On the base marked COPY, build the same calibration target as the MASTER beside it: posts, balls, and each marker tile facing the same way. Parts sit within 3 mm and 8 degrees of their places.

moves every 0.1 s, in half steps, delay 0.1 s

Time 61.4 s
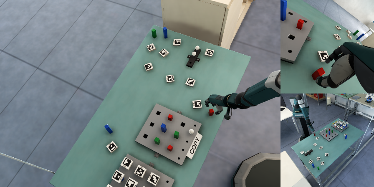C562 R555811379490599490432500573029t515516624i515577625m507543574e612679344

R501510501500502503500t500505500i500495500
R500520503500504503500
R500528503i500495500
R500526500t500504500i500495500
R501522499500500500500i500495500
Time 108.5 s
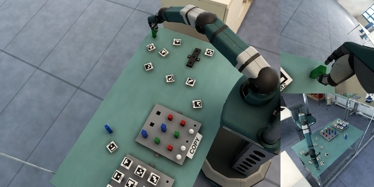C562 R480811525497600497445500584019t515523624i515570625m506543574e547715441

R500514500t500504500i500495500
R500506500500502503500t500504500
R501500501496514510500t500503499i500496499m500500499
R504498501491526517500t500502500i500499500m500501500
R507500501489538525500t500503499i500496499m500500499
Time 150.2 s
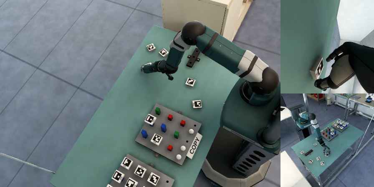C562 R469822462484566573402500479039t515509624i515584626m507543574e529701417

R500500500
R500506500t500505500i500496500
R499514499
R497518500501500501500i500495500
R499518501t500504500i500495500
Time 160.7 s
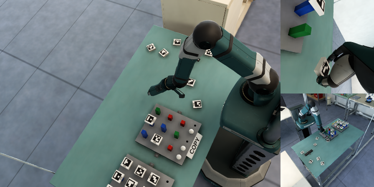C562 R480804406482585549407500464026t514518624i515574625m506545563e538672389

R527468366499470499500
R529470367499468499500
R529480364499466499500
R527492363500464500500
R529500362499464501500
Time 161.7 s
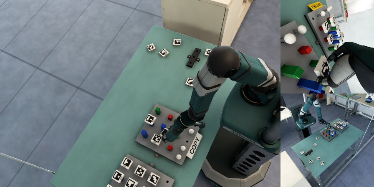C562 R494802341458586531442501419026t514518624i515574625m506545563e544668355

R513526453499488501500t501509499
hold
hold
hold
hold
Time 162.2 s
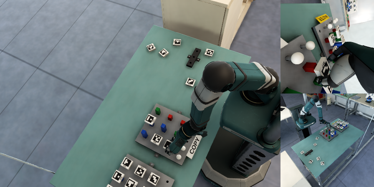C562 R496807330455586526450500413026t514518624i515574625m506545563e541673348

hold
R503508497497500500500
R506518497497502500500
R504518499497502500500
R501512499
R500508500
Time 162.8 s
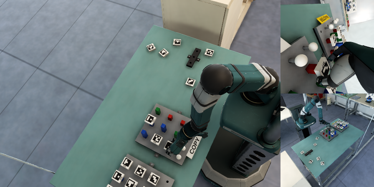C562 R496810330456586525449499414026t515518624i515574625m506545563e539675347

R501510501
R500516500
R500516500
R500512500
hold
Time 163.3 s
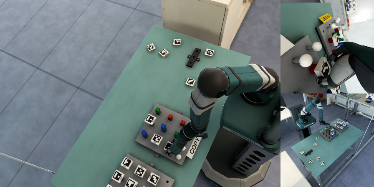C562 R496813330456586525449499414026t514518624i515574625m506545563e537678346

hold
hold
Rt501505500i500495500
R500500500t501500500i500500501
Rt500498500i500502500
Rt500496500i500504500
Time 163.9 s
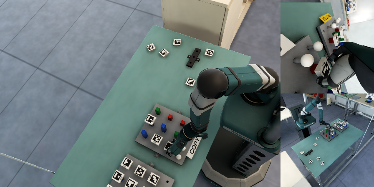C562 R497814330456586525449499414028t514517624i514575626m506545563e536679345

Rt500492500i500509499m500499503
Rt501492500m500499507
Rt501496500m500498507
Rm500499507
Rt501501500i501500500m500500505
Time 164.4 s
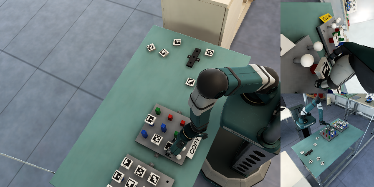C562 R496814330456586525449499414040t514509624i514584625m506543569e536679345

hold
R500490500m500501502
R500472500
R499458518497508497500
R491454551493522496500
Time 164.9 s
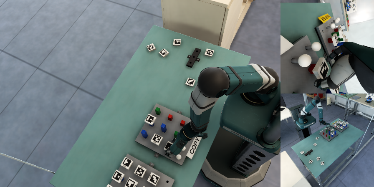C562 R496811330456586525449499414039t515510624i515584625m506544574e538677346

R484458589489536494500
R478466617484548493500
R477470636483556491500
R475474643483558491500
R477484644483560494500
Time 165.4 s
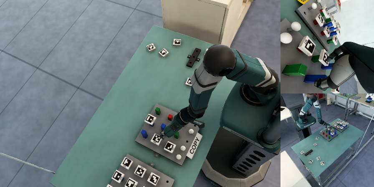C562 R493802352470591528423494436039t515510624i515584625m506544574e543667362

R475496646482560496500
R478510648483560497500
R478518648483558497500
R480522650483558500500
R481522648482556501500
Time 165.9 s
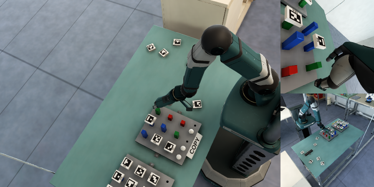C562 R488802387487597523402491484039t515510624i515584625m506544574e542667381

R483524650483554503500
R483524650483552503500
R485524650484550504500
R485524650483550506500
R487524648483548506500
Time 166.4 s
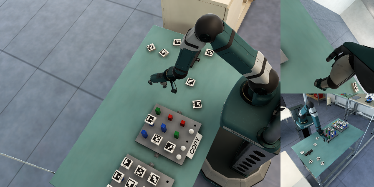C562 R483808422494599511406491532039t515510624i515584625m506544574e540674400

R485524647484546507500
R487524646486544508500
R488524647486542508500
R488524647486542508500
R488524647486540508500
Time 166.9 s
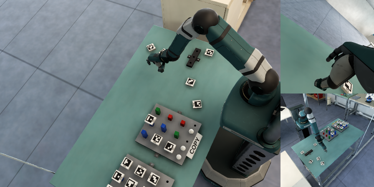C562 R479814458490599499427493568039t515510624i515584625m506544574e540685417

R488526644487538510500
R488526641487538510500
R491524627487534510500
R493522606491528508500
R497516571496518507500
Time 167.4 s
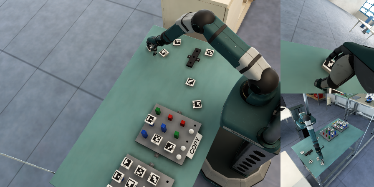C562 R474820492481598490454500589039t515510624i515584625m506544574e541702432

R500508534
hold
hold
hold
R501510501t500505500i500495500
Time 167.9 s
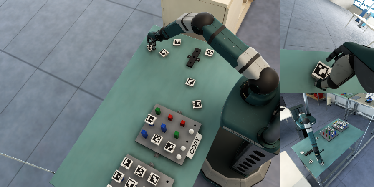C562 R474822501477597490461500592039t515510624i515584625m506544574e542709435

R501518501501502501500
R501522501i500495500
R501518501t500504500i500495500
R500510500500500500500i500495500
Rt500503500i500495500
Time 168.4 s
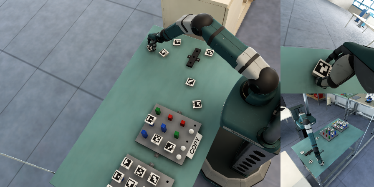C562 R474825502476597490462500592031t515515624i515578625m506544574e541712436

Rt500504500i500496500
Ri500499500
Rt500503500i500498500
Rt500507499i500494499m500500498
Rt501509499i501491499m500500497
R501504501500502503500m500500497
R504504501496516513500t501510499i501491499m500500497
R506506500491532528500t500511499m500500497
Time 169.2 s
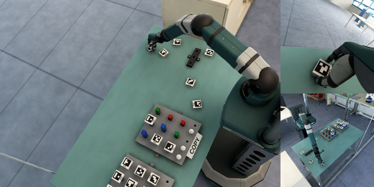C562 R474825502475596490463500593027t515516624i516573625m506544571e541712436

R507510499491542542500m500500497
R511510497491546551500m500500497
R511512497493540549500
R508510500496528538500t501509499i501490498m500500497
R503494500500506508500
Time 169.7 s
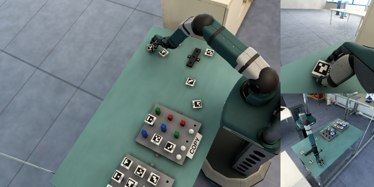C562 R474826501439579498497500600026t516517624i515574626m506544567e542712437

R497478503501486479500t500509499m500500497
R493468504504470459500t500508499i501492499m500501498
R493470504507462453500t500507499i501493499
R496480501506472469500t500509499i500492499
R499492501t500507499i500493499
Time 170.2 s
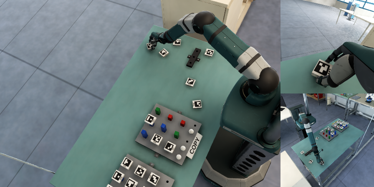C562 R474821502460591491478499598027t515517625i516573626m506545563e542708436

Ri500494499
R500498500500500500500t500504499i501495499m500500502
R500498494m500499503
R500486466500496500500m500499503
R502474434500492500500t500506499
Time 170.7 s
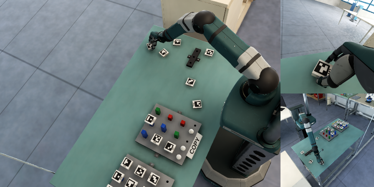C562 R474820501462592491476500597028t515516624i515573625m506544565e542707435

R502472400500488500500t500508499i500494499
R500476376500486500500i500493499m500500499
R499478363500484500500t501509500i501492499m500501498
R500478361499482499500t501510499i501491498
R500478359499480499500i501490498m500501498
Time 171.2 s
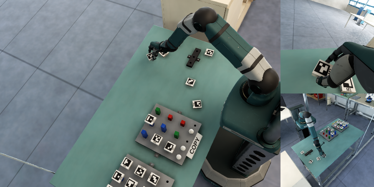C562 R475813473463592487464499593027t515517624i515573625m506544565e541692425

R499478360499480501500m500500498
R498478359499478501500
R498478356499476499500
R498476356499474499500
R498478356499474501500
